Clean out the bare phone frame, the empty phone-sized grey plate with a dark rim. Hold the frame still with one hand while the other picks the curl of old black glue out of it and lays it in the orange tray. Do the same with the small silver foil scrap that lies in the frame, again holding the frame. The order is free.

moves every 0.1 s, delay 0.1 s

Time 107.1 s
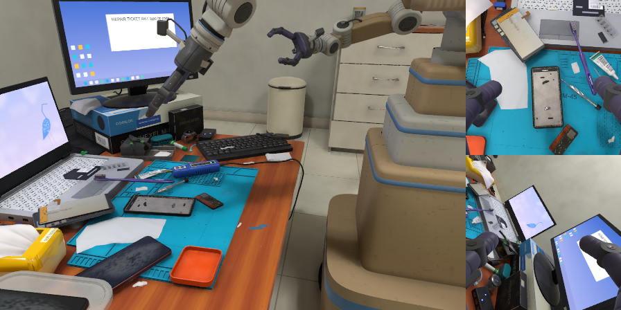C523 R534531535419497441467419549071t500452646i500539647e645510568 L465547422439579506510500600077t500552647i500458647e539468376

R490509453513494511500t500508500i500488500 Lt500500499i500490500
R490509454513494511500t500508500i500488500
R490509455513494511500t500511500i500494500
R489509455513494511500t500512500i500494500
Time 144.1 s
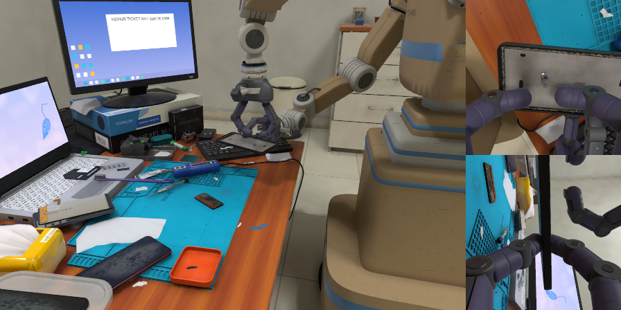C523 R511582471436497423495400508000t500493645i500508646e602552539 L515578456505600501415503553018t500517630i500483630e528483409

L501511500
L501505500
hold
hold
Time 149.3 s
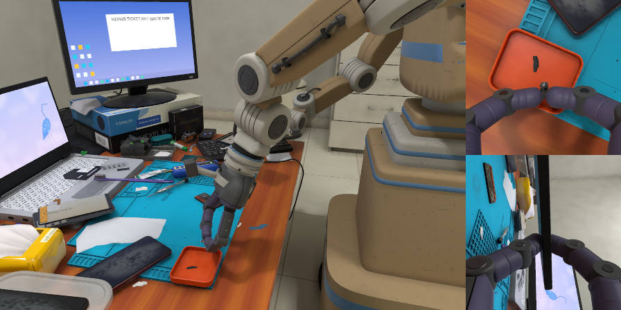C523 R511582471437497423495400508000t500493645i500508646e602553539 L490595375461592490475500597002t500510630i500491631e544494350

hold
hold
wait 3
L501498502
hold
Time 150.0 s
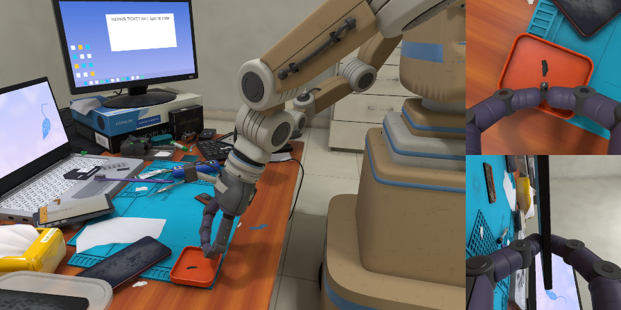C523 R511582471437497423495400508000t500493645i500508646e602553539 L490596373459591491479500598002t500510630i500491631e546494348

hold
hold
L500505500
L499511500
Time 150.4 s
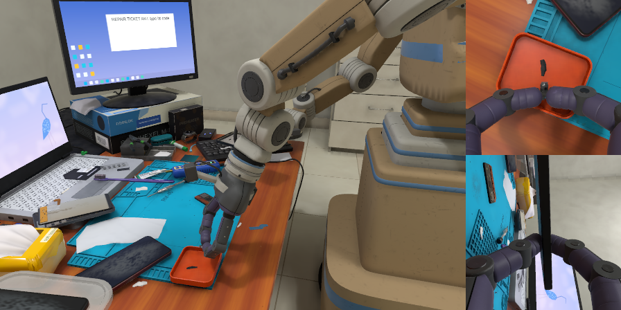C523 R511582471436497423495400508000t500493645i500508646e602553539 L490596373459591491479500598002t500510630i500491631e546494348

L499515499
L499515500500500501500
L500512500
L501509500
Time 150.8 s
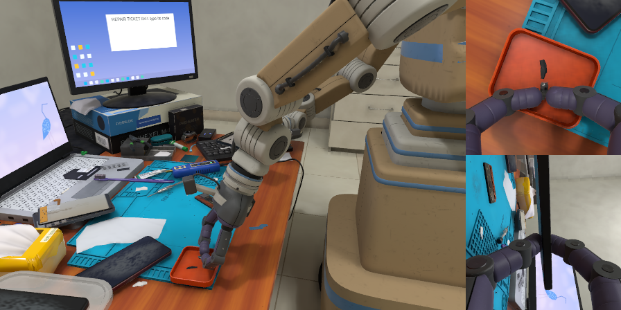C523 R511582471436497423495400508000t500493645i500508646e602553539 L489603373459591491479500598002t500510630i500491631e544498350

hold
hold
Lt500498499
Lt500499500i500504498
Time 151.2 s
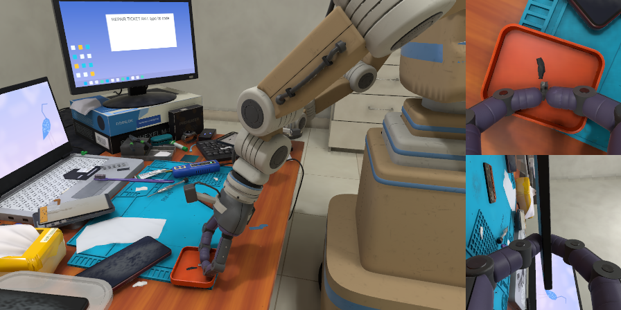C523 R511582471436497423495400508000t500493645i500508646e602553539 L489605373459591491479500598002t500510630i500491631e544500351

Li500503498
Lt500499500i500501500
Lt500501499i500499500
Lt500503499i500496500
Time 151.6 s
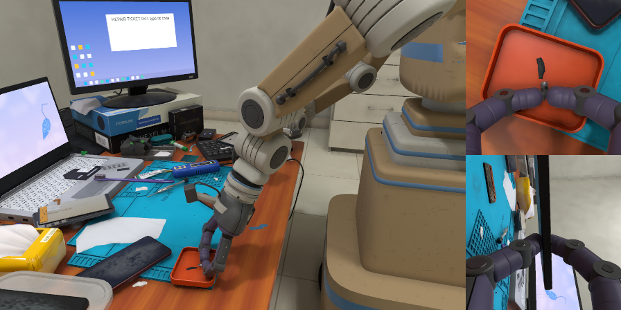C523 R511582471436497423495400508000t500493645i500508646e602553539 L489605373459591491479500598003t500511630i500492630e544500351

Lt500505500i500494500
hold
Lt500503500
Li500497500
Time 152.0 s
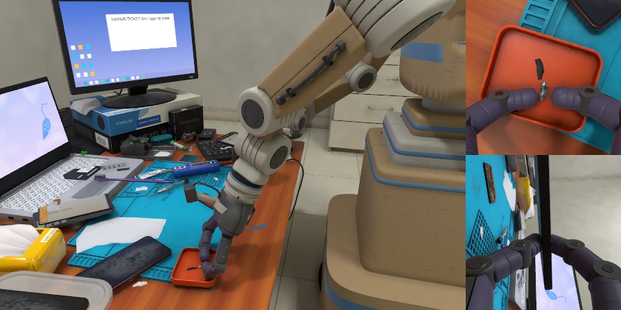C523 R511582471436497423495400508000t500493645i500508646e602553539 L489605373459591491479500598011t500514630i500487630e544500351

hold
hold
Lt500501501
Lt500502501
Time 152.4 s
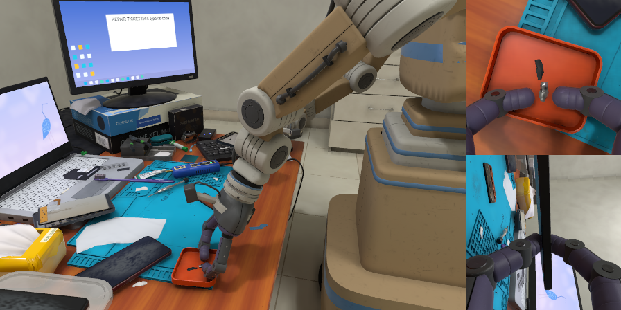C523 R511582471436497423495400508000t500493645i500508646e602553539 L489605373459591491479500598014t500516629i500485630e544499351

hold
Li500500501
hold
hold
L500490501t500507500i500493500
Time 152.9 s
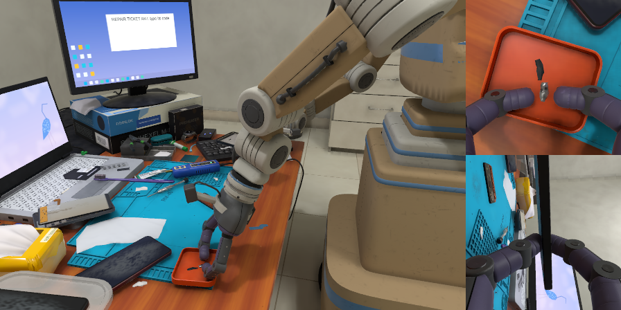C523 R511582471436497423495400508000t500493645i500508646e602553539 L489605373459591491479500598015t500517630i500485631e544499351

L501479502t500521501i500478501
L502468509500502501500t500521507i500476507
L504463518500505501500t500514507i500483507
L505463530501509502500t500504505
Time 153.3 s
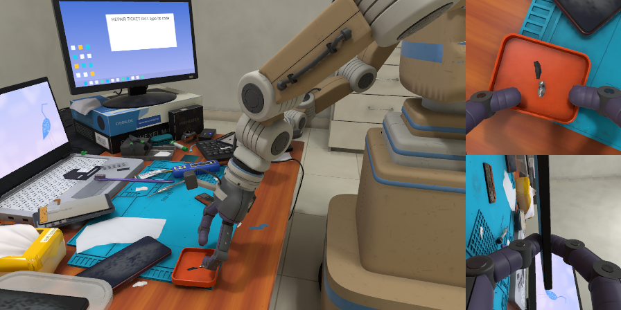C523 R511582471437497423495400508000t500493645i500508646e602553539 L489600373458590491479500598039t500529631i500474632e545496348

L507464539501512502500
L508465543501513503500
L508464546502513503500
L508466545502513503500
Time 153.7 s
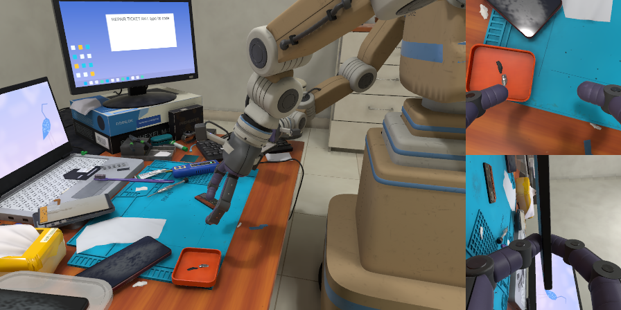C523 R511582471437497423495400508000t500493645i500508646e602553539 L492583389454589500496498600059t500537637i500462638e546490348

Ri500462473 L508466545501514503500t500502501
L509468545501514503500
L511470547502514503500e487485519
L514479549502515503500
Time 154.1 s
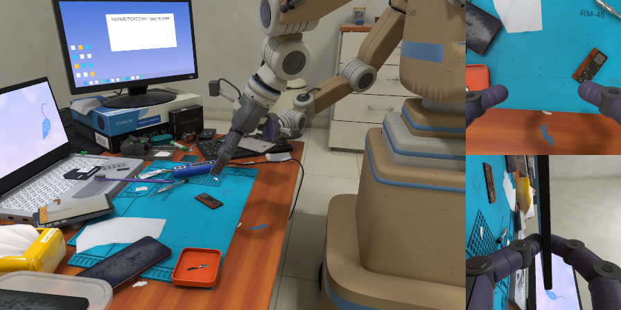C523 R511582471436497423495400508000t500493645i500507646e602553539 L495569408451586512516496599060t500538638i500462638e542485353

L517487552502516503500
L520494552502516503500
L521498551502516503500
L521500549502515504500
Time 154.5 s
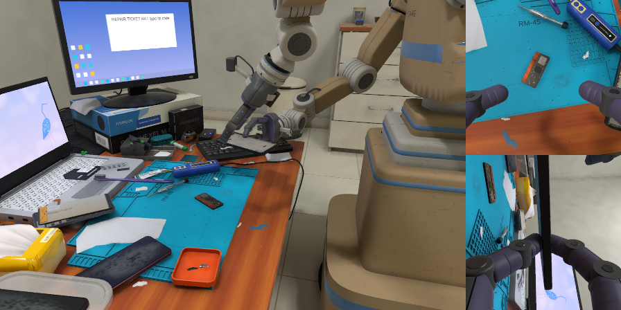C523 R511582471436497423495400508000t500493645i500507646e602553539 L500564427451584523535495594061t500539638i500462638e535482363

L520500545502514503500e489505529
L517500539502513503500e492504524
L515500535502511502500
L512499527502508502500
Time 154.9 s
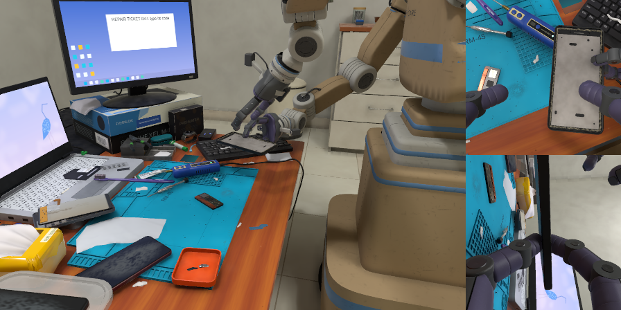C523 R511582471436497423495400508000t500493645i500507646e602552539 L510564449453581537556495583061t500539638i500462638e530483375

L510498521501507502500
L506499512501504501500
hold
hold
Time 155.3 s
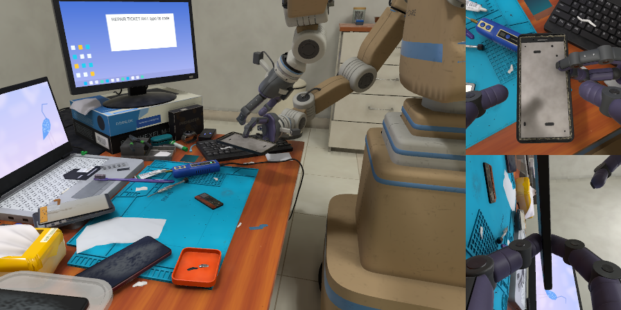C523 R511582471436497423495400508000t500493645i500507646e602552539 L513564458455579542564495577061t500539638i500462638e529485381

hold
hold
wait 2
L501499499
hold
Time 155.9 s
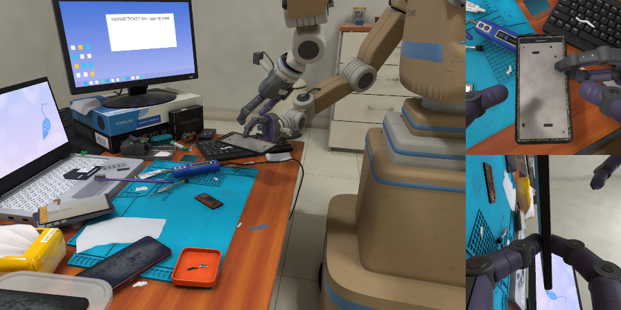C523 R511582471436497423495400508000t500493645i500507646e602552539 L513564458456579543564494577061t500539638i500462638e529485380

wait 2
Lt500502501i500499501
Lt500510506i500490506
Lt500523509i500481509
Lt500530507i500474508
Lt500525502i500477503
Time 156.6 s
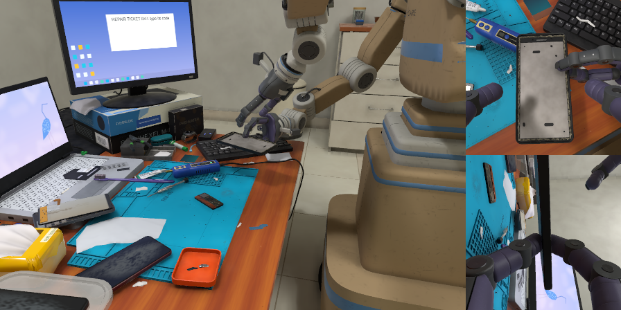C523 R511582471436497423495400508000t500493645i500507646e602552539 L513565458456579543564494577081t500549644i500452644e529485380

Li500483500
Lt500506499i500491499
Lt500501500
hold
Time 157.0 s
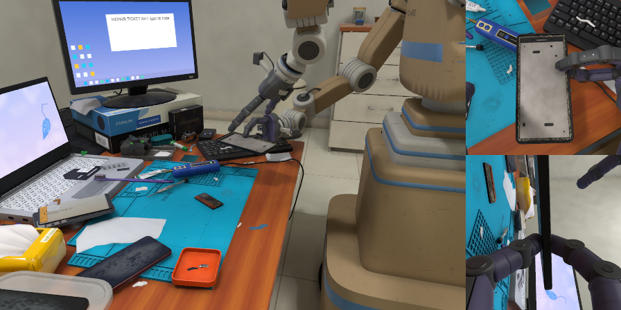C523 R511582471436497423495400508000t500493645i500507646e602552539 L513565458456579543564494577126t500574646i500427647e529485380

L501502501t500487500i500512500
L499508502
L498514503499500500500t500489499i500511499
L497516503t500493499i500510499
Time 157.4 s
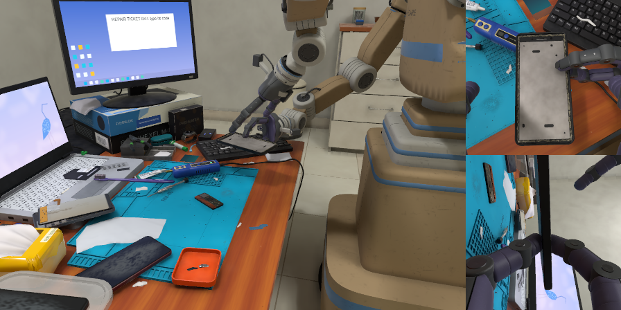C523 R511582471436497423495400508000t500493645i500507646e602552539 L513566458456579543564494577113t500565647i500436647e529487380

L497517503t500494500i500511500
L497517502t500494500i500505500
L499515501499501500500t500494500i500505500
L500512500t500497500i500501500
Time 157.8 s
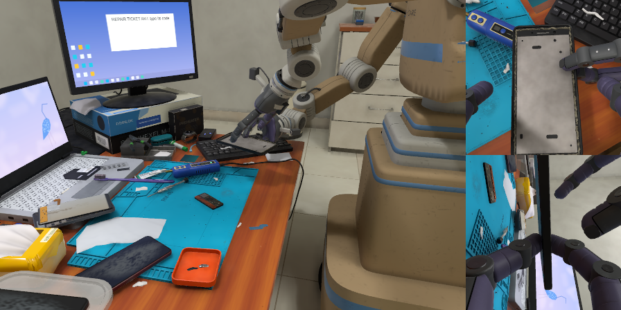C523 R511582471436497423495400508000t500493645i500507646e602552539 L511574460456579542564495577094t500557646i500446647e529493381

L501508500500500500500t500502500i500508500
Lt500499500i500502500
Lt500497500
Li500504500
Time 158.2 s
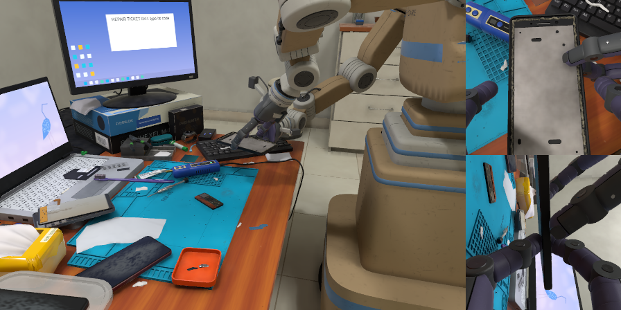C523 R511582471436497423495400508000t500493645i500507646e602552539 L511578459456580541564495577087t500555646i500451647e529496381

Lt500497500i500499500
Lt500495500i500509500
Lt500496500i500505500
Lt500497500
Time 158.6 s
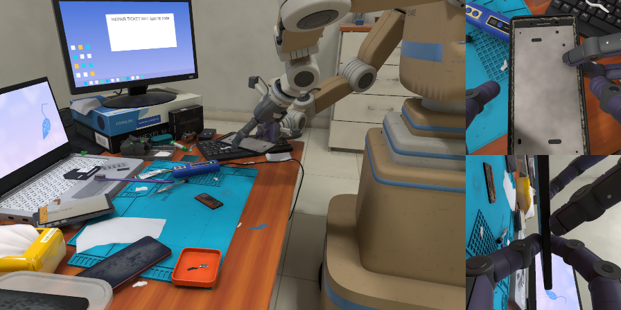C523 R511582471436497423495400508000t500493645i500507646e602552539 L511578459456580541564495577078t500549646i500454647e529496381

Lt500498500i500505500
Lt500497500i500505500
Li500505500
Lt500496500i500505500
Lt500495500i500505500
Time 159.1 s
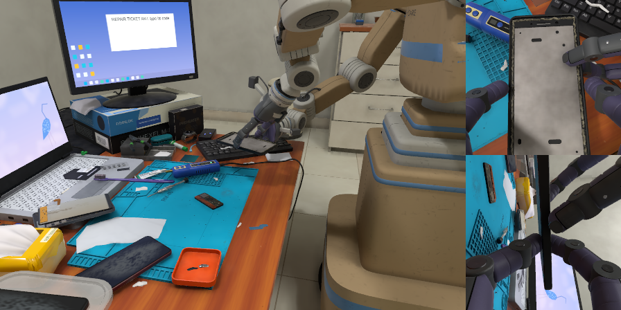C523 R511582471436497423495400508000t500493645i500507646e602552539 L511578459456580541564495577068t500545646i500461647e529496381

Li500505500
Lt500501500i500505500
Li500505500
Lt500502500i500505500
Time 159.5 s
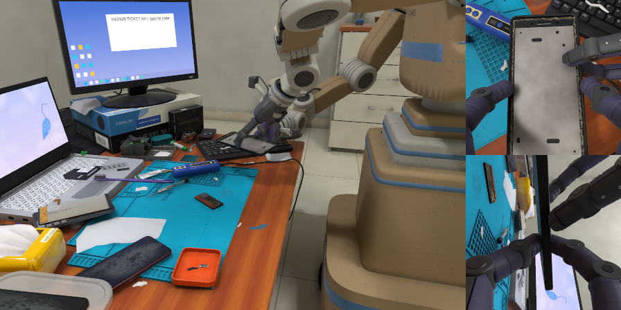C523 R511582471436497423495400508000t500493645i500507646e602552539 L511578460456580542564495577060t500542646i500465647e529496381

Lt500495500i500506499
Lt500485498i500518495
Lt500477496i500530490
Lt500478495i500532489
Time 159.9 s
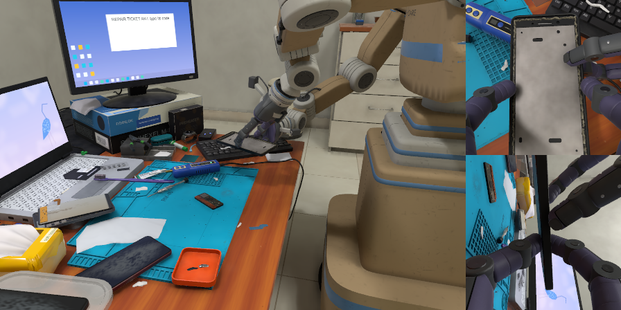C523 R511582471436497423495400508000t500493645i500507646e602552539 L511578459456580541564495577059t500542646i500467647e529496381

Lt500481496
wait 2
Rt500513494i500479489
Rt500501500i500499500
Rt500498500i500502500
Rt500496500i500504500
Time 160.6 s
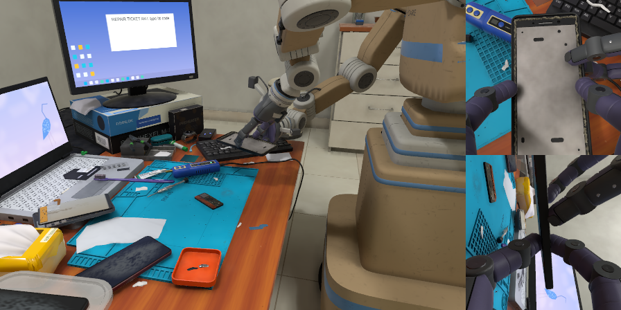C523 R511582472436497423495400508000t500492646i500509646e602552539 L511578459456580541564496577052t500537646i500468646e529496381

Rt500489500i500510500
Rt500485500i500514500
Ri500510500
Rt500495500
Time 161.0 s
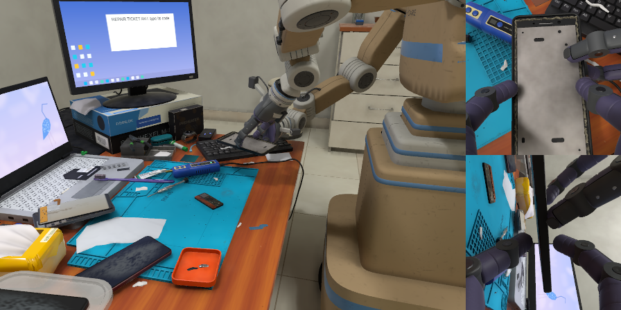C523 R511582471437496423495400509023t500479646i500519646e602552539 L511578459456580541564495577052t500538646i500469646e529496381

hold
hold
Rt500501500
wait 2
R506496507 L496498494
R511495513 L490498488
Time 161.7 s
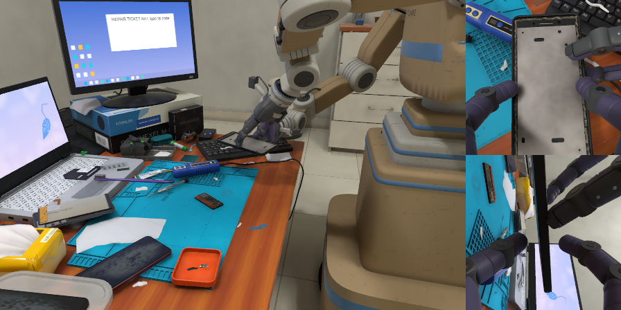C523 R511582471437496423495400509028t500477646i500522646e602552539 L511578459456580542564495577052t500538646i500469646e529496381

R515494517 L482498482500498501500
R517494518 L476498479500496501500
R517494520 L468498477500491500500e503495489
R517493520 L461498476499487500500
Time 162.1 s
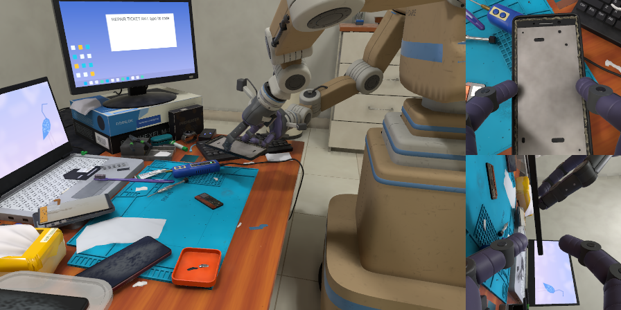C523 R517580479436497423495400508028t500477646i500522646e610555545 L502578451454580539561496579052t500538646i500469646e531495374

R516494519 L458498477499485501500
R516494518 L456499475499484501500
R513495514 L459503473498484501500
R509496511 L460508471498483501500
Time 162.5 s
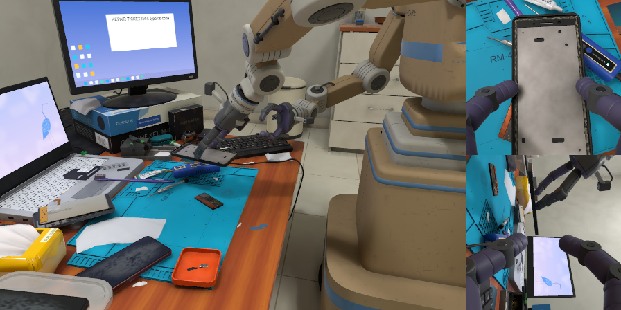C523 R523579486436497423495400508028t500477646i500522646e618556552 L486579442447580529545497589052t500538646i500469646e531494373

R505497506 L466513470498483502500
L470516470499483502500
L475517472499485501500
L480517477499488501500
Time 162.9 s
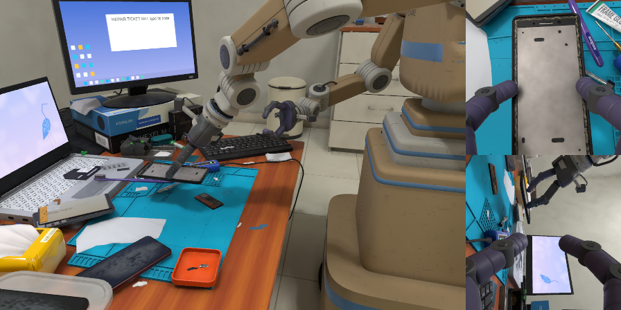C523 R525578489436497423495400508028t500477646i500522646e621556554 L469585428441580512519499598052t500538646i500469646e531498376

L486520484499491501500
L493521492499495501500
L499520497
L501517500
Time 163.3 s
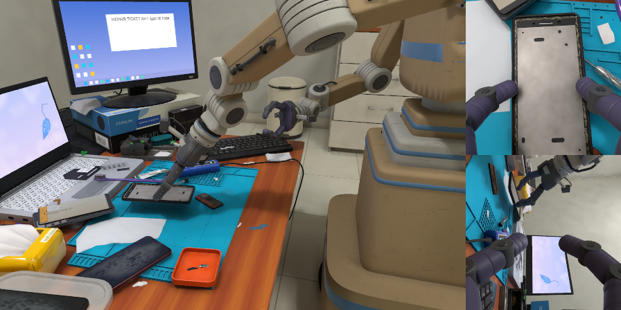C523 R525578489436497423495400509028t500477646i500522646e621556554 L463593422440580505508501600052t500538646i500469646e531504380

L501513500
L501509500
L502506501
L501503500
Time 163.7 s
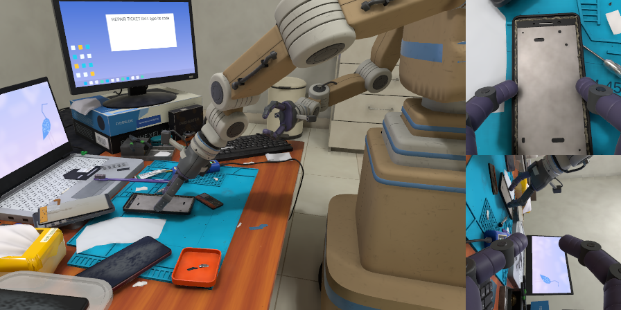C523 R525578489436497423495400509028t500478646i500522646e621556554 L463600422439579504508501600052t500538646i500469646e531508382

L501500500
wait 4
R501499500
hold
hold
hold
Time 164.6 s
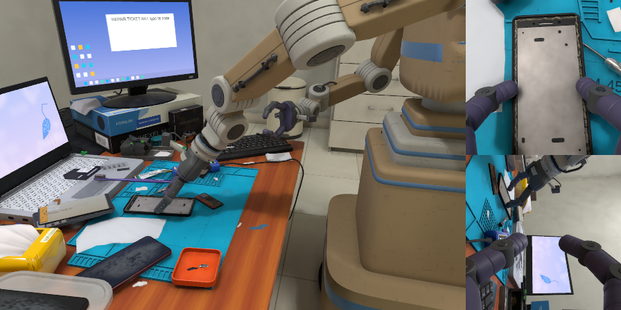C523 R525578489436496423495400509028t500478646i500522646e621556554 L463601422439579504508501600052t500538646i500469646e531509383

R500499501 Lt500484497i500526492
Lt500501501i500504500
Lt500519501i500478502
Lt500524500i500468500
Lt500527499i500467499
